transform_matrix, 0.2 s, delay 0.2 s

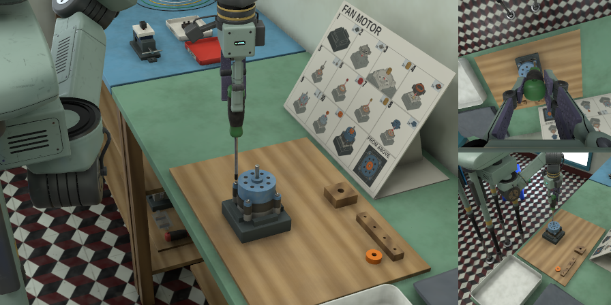R 538 31 282, 0 0 -100, 25 97 0, 31. Base. Camera 122 -944 864, 32 77 -55, 92 -38 0
matrix: -0.969 0.247 -0.003 0.538 0.247 0.969 0.002 0.031 0.003 0.001 -1.000 0.282; gripper: 0.031
base: 0.000 0.000 0.000

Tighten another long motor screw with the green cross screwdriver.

matrix: -0.765 -0.644 -0.003 0.539 -0.644 0.765 -0.001 0.028 0.003 0.001 -1.000 0.282; gripper: 0.022
